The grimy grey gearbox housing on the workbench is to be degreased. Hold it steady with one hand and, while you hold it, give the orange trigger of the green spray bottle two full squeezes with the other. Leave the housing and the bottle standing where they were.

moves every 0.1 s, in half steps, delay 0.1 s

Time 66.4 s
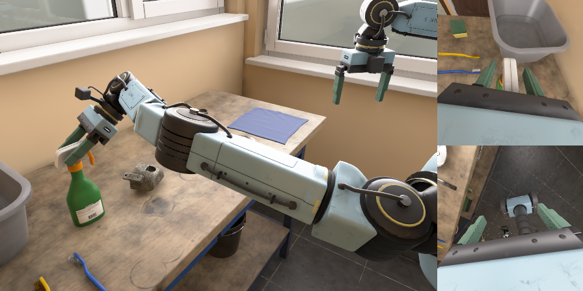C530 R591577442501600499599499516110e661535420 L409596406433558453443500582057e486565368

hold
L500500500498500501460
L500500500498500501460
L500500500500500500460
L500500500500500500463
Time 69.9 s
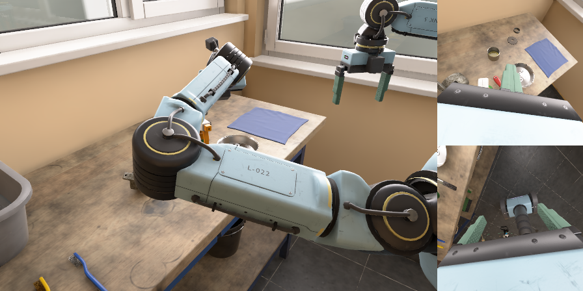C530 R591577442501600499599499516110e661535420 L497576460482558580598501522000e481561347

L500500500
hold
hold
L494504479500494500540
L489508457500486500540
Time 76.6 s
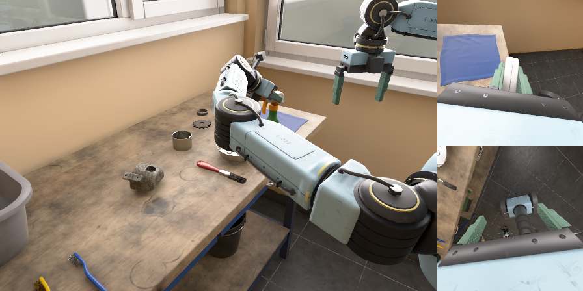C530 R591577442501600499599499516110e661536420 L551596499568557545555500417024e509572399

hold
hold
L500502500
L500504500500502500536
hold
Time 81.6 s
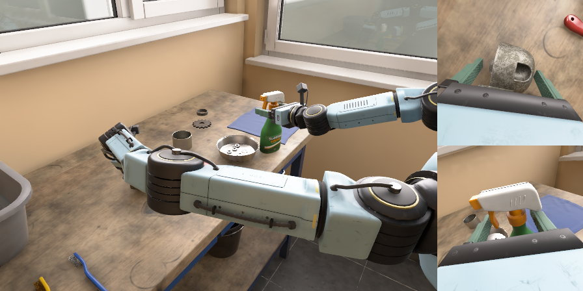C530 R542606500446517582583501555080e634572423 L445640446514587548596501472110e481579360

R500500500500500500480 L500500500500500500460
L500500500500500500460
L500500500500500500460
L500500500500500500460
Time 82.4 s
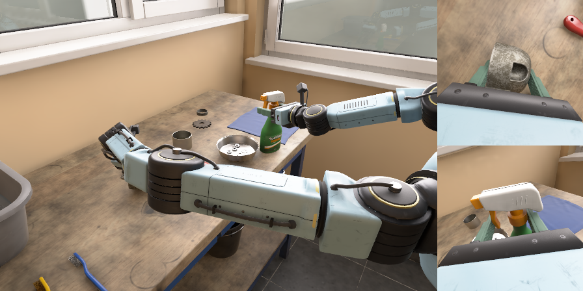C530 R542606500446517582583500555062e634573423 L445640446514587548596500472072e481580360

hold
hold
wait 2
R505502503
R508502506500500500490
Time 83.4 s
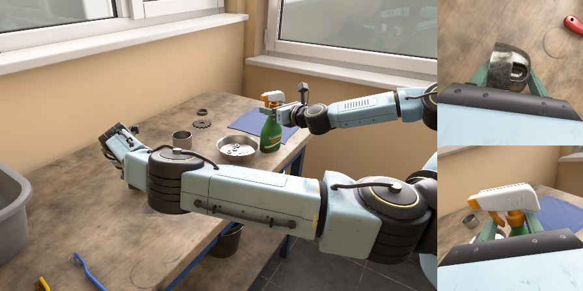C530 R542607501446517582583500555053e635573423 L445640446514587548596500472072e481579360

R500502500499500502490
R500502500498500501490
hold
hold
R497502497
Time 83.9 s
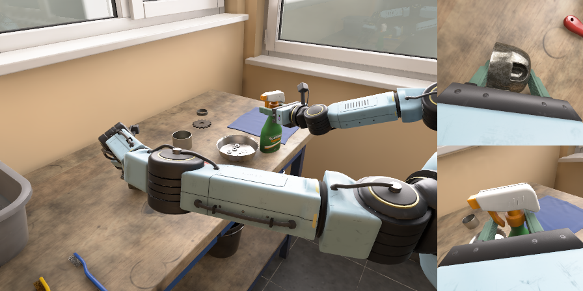C530 R542607501446517582583500555053e635573423 L445640446514587548596500472072e481579360

R495502495499500502513
hold
R495502497
R501498502
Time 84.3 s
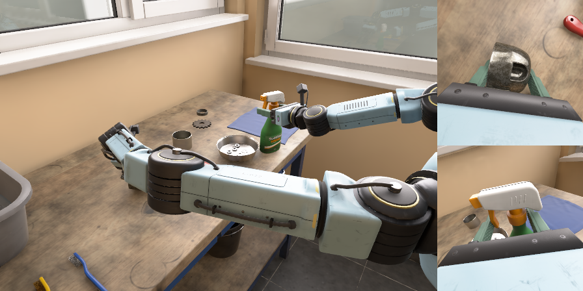C530 R541607500446517582583500555066e634573423 L445640446514587548596500472072e481579360

hold
hold
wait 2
R503498503499500498500
R508498506499500498472
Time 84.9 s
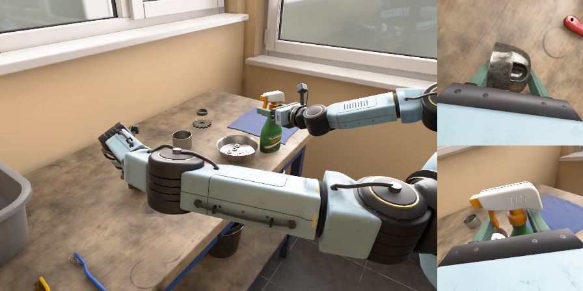C530 R542607501446517582583500555066e634573423 L445640446514587548596500472072e481579360

hold
hold
hold
hold
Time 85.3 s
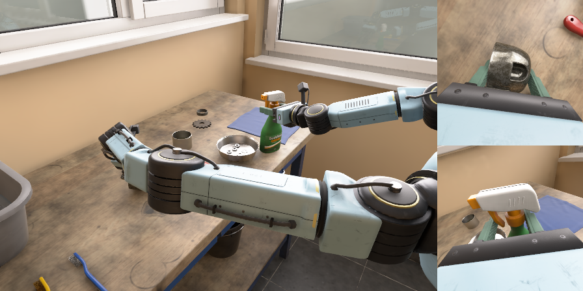C530 R543606501446518582583499555053e635572423 L445640446514587548596500472072e481579360

hold
R495500495
R492500494499502502515
R492500494
R498500499499500502500
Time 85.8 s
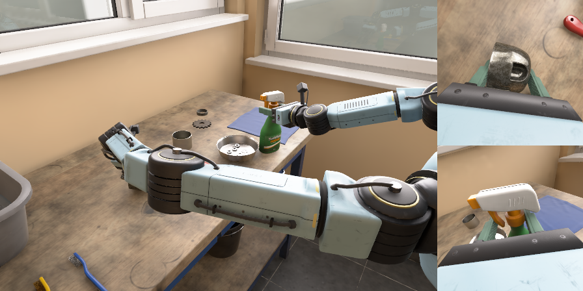C530 R541606500446518583584500554068e634573423 L445640446514587548596500472072e481579360

hold
R502502501 L500500500500500500538
R500508500
R500514500500500500524
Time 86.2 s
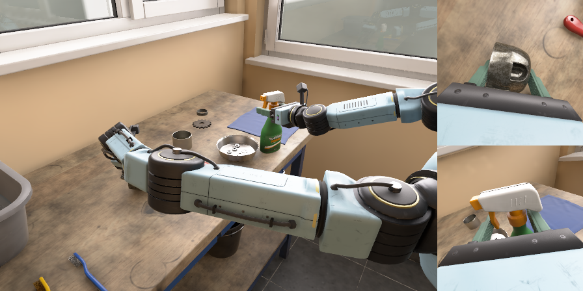C530 R542607500446517582584501555068e634573423 L445640446514587548596500472087e481580360

R500512500
hold
R500500500
hold
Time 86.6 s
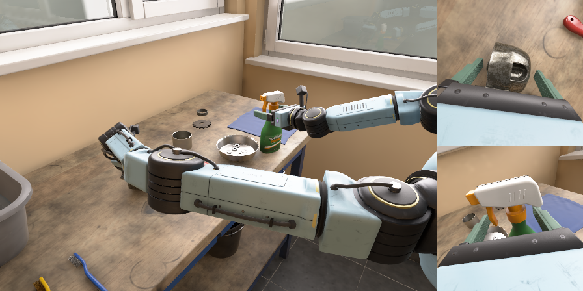C530 R542609500446517582584501555092e634574423 L446640446514587548596500472110e481580360

hold
R510500485 L497484490
R520498466e523456508 L495466481
R530496451e521434503 L495446472
R537498445500500500503e523432500 L497436474500502500489
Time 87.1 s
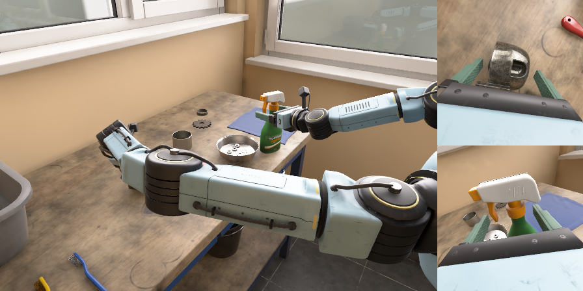C530 R545608494446517582584501555092e637566424 L445633443514587548596500472110e480577355

R546498449493502498500e541444508 L507426488503506497500
R555492459486504495509e555450512 L522416505505510497481
R571484471472508489500 L533410514507514496500
R585474478460512482506 L538404519507516494487
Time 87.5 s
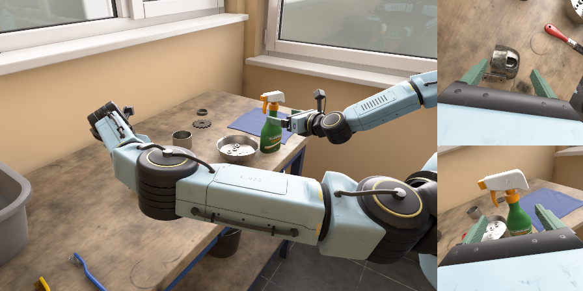C530 R555607485448524582585503553101e648553425 L447618442518585550594500467085e480573352

R589468479456512481500 L543406524507516494500
R584470482456510483503 L551408528509514494492
R565478487463508487500 L563420535509514494500
R543484489475506490500 L573436541509516494496
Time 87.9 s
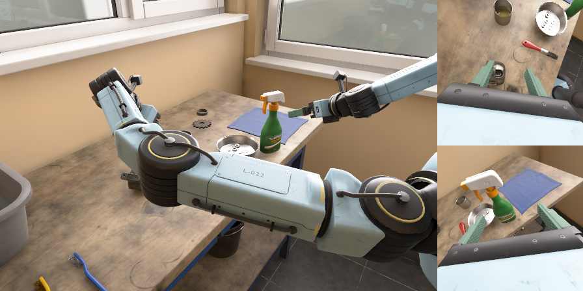C530 R575600481460557572590507544110e660536420 L459596448528581552589498455064e481568356

R521492494 L583454548508520492500e512482524
R506498498496502499500 L590468551510522491500e511486526
L595480554511520493500e510494529
L594492552511518493500e509500527
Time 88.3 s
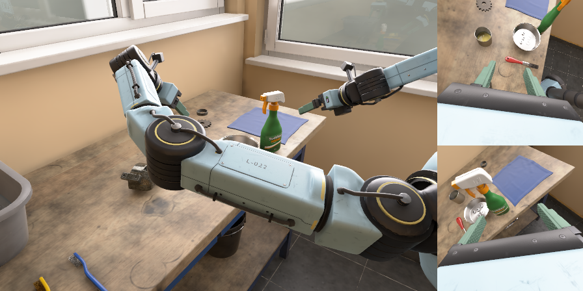C530 R577600480463561570591508542110e661534419 L476589457539576553583497444060e483565362

L594498552510516491500e510502530
L594498552508516492500e514500531
L594498552509516494500
L594498552509516494500
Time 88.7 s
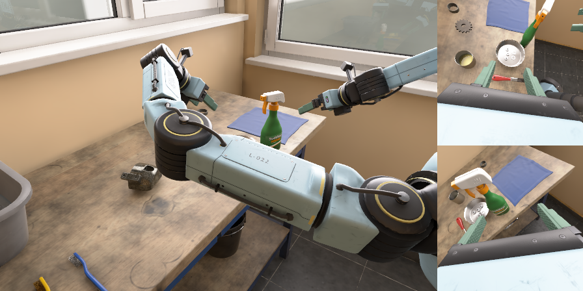C530 R577599480463561570591508542110e661533419 L499588470550569552574497433060e486565369

L594498552509516494500
L595496554509516494500
L594498552509516494500e532500552
L592498550511516493500e534500551
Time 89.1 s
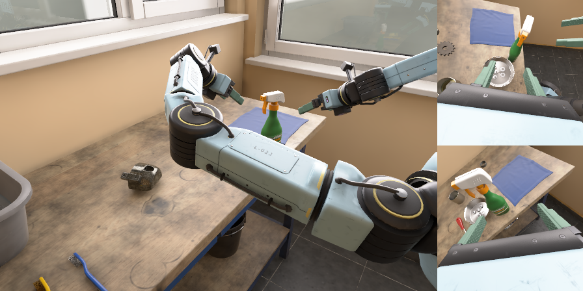C530 R577600480463561570591507542110e661534419 L517587479559564549566497425060e492566380

L589496549509516494500e540502549
L582498545507514496500
L565498535507512496500
L543500524505508497500
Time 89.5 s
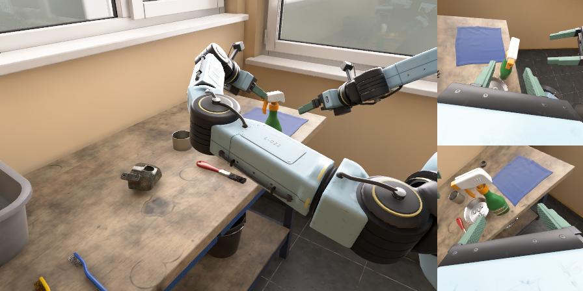C530 R577600480463561570591508542110e661534419 L537587490567559546556500417060e500567390

L520500511
hold
hold
hold
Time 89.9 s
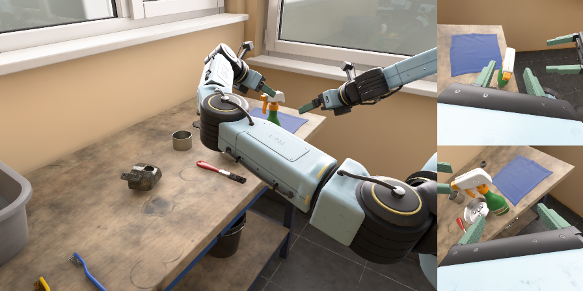C530 R577600480463561570591508542110e661534419 L540587491568557545555500416060e502567392

L500500500
L502502501
L513510509
L526522520500500500497
L536530528
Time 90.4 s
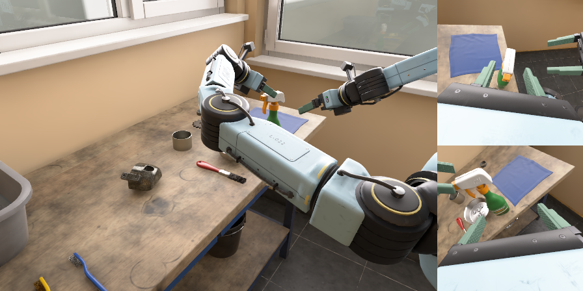C530 R577600480463561570591508542110e661534419 L543589493568557545555500416057e504568394

L541534531500498500500
L536530528
L528524521
L516514512
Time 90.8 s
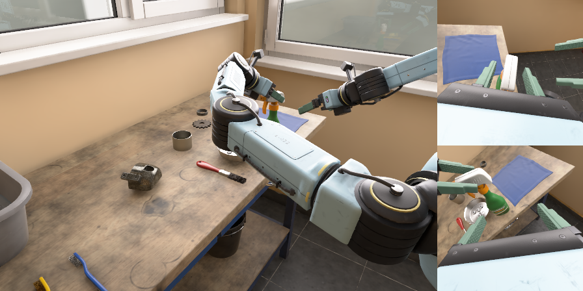C530 R577600480463561570591508542110e661534419 L550596499568557546556500417057e509572399

hold
hold
L499500498500500500460
L500500500500500500460
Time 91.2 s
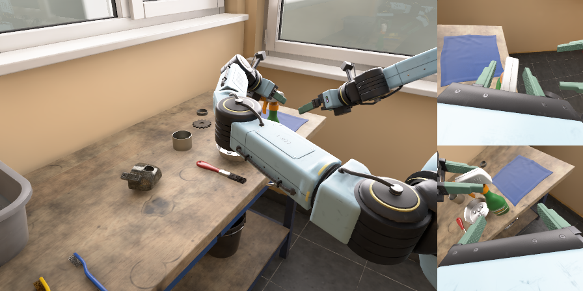C530 R577600480463561570591508542110e661534419 L551596499568557546556500417043e510572399

L500500500500500500460
L500500500500500500464
hold
hold
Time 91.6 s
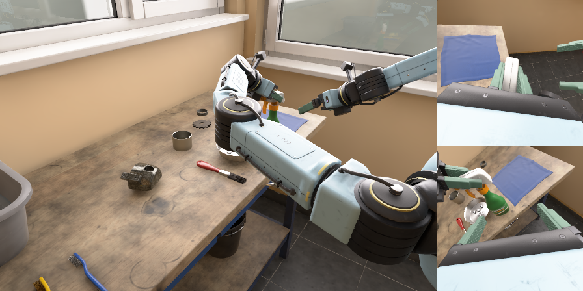C530 R577600480463561570591508542110e661534419 L551596500568557546556500417024e510572399

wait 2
L499480498e502482499
L498460499
R502498499 L500438500
L499432498
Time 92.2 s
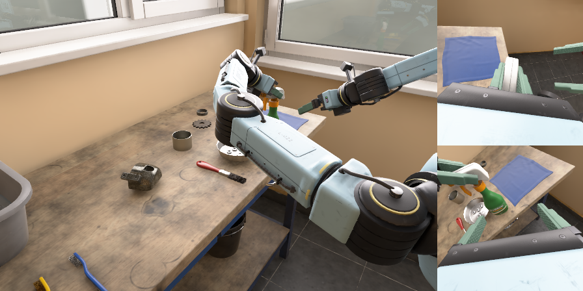C530 R577600480463561570591508542110e661534419 L550590499568558545556500417024e511568400

L490440492501494498500
L473454484501486498500
L448474466500470500500
L430488452500458500500e414474407
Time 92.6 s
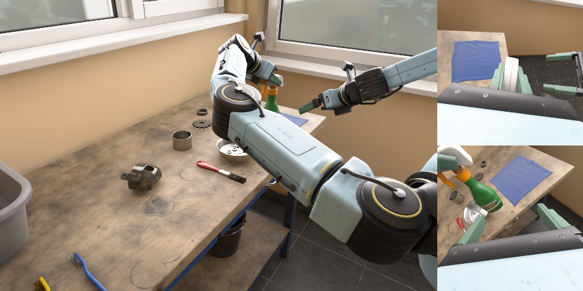C530 R577600480463561569590508542110e661534419 L545580496562558553565500424024e504563393

L421496442499454498500e419474397
L418498441499452498500e435478401
L418500441499452498500e448480406
L420496440499452498500
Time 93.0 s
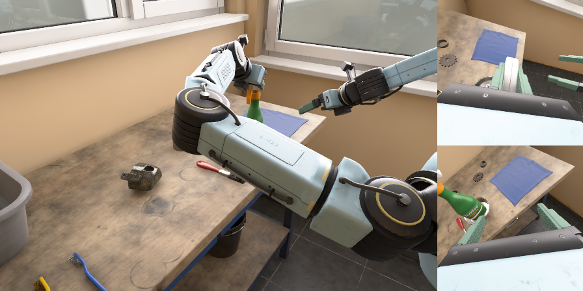C530 R577600480463562569590508542110e661533419 L527580484539557572588500452024e489558371

L422498438498450499500
L424500437499450498500
L425500435499450498500
L426502431499450498500
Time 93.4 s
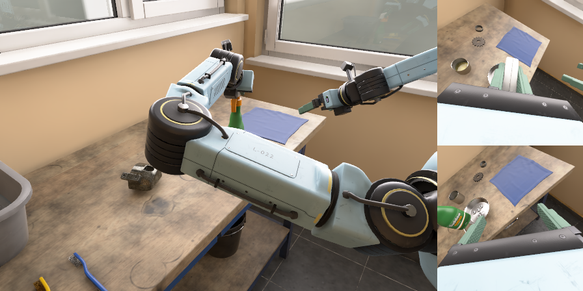C530 R577600480463561570590508542110e661533419 L510581471511557581599500487024e483558354

L427502426500450500500
L426502424500448500500
L425502427499450498500
L425504429499452498500
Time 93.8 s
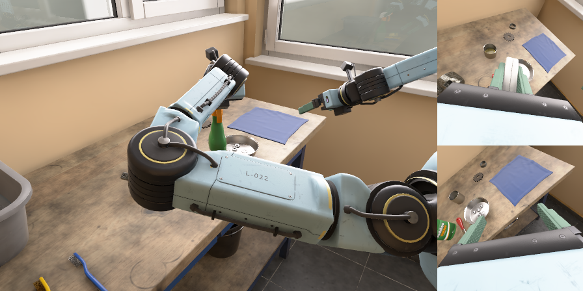C530 R577600480463561570590508542110e661533419 L494582455481557580597500524024e479565342

L426506432500450500500
L427508436498446501500
L425508435498444501500
L422510432498442501500
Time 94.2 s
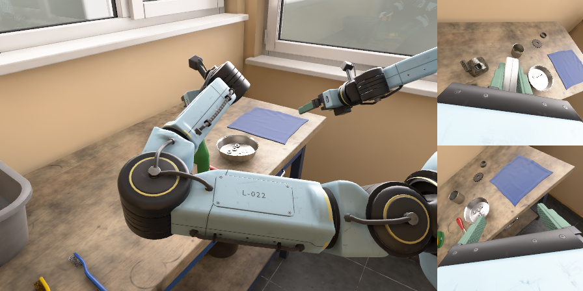C530 R577600480463561570591508542110e661533419 L478583441452557566581500559024e478570336

L419510428500442500500
L417510427499442498500
L418510431498442499500
L419510435498442501500
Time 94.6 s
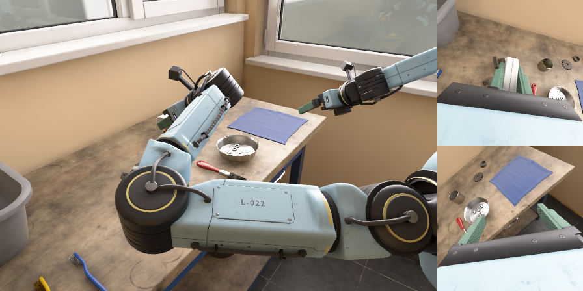C530 R577600480463561570591508542110e661533419 L461586426430558542550499586024e478573334

L418508441498442501500
L417508445498444499500
L415506452498444499500
L410506457498442501500e504470532
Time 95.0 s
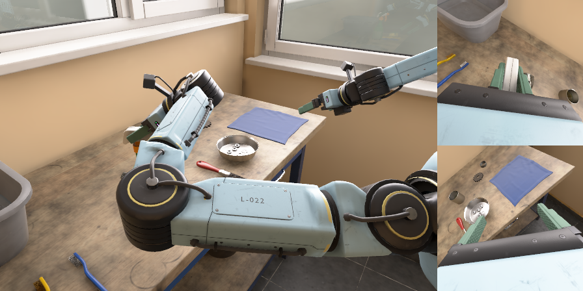C530 R577600480463561570591508542110e661533419 L443588415419558510511499599024e478572336

L408504466498442501500
L410500472498442501500
L413500477498446499500
L419500482498448501500
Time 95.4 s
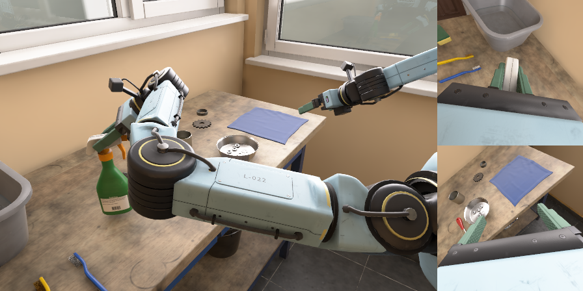C530 R577599480463561570591507542110e661533419 L423590409422558476470500595024e480565348

L432500485498452501500
L447500489498458501500
L463504493498472501500
L474514496
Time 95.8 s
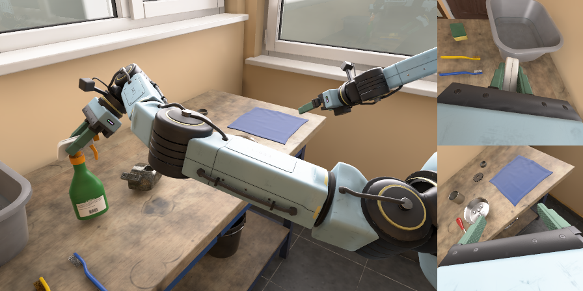C530 R577600480463561570591507542110e661533419 L411591406433558454443500582024e486563366

L484512496
hold
L502498501
hold
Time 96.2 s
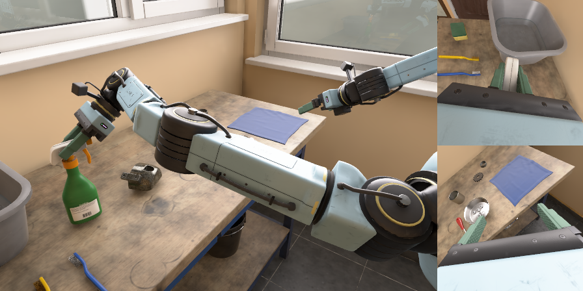C530 R577600480463561570591508542110e661534419 L409593406433557453443500582024e486564368

hold
L502504499
L502510501
L502514501
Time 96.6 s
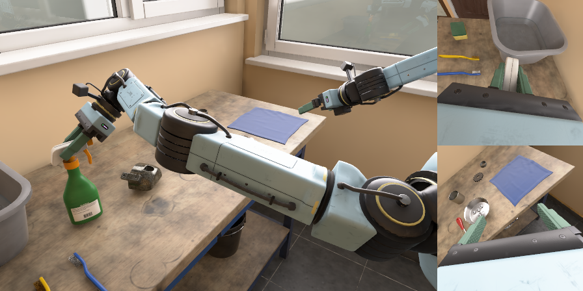C530 R577600480463561570591508542110e661534419 L409595406433557453443500582024e486565368

L502514501
L502508499
L500508500
hold
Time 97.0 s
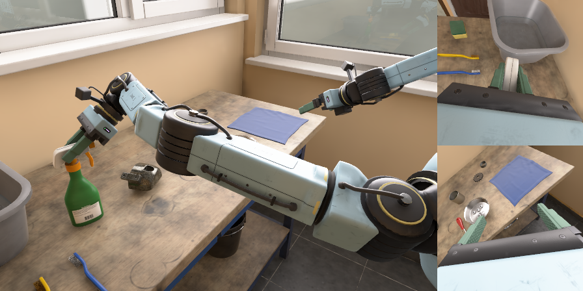C530 R578599480463561570591508542110e661534419 L409595406433557453443500582024e486565368

hold
L500500500500500500500
hold
hold
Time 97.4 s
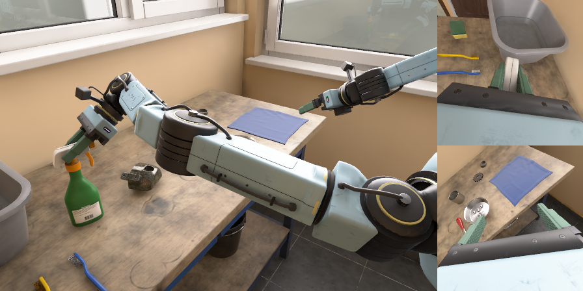C530 R577600480463561570591508542110e661534419 L409595406433557453443500582024e486565368

hold
hold
L500498500
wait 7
L500500500500500500536
hold
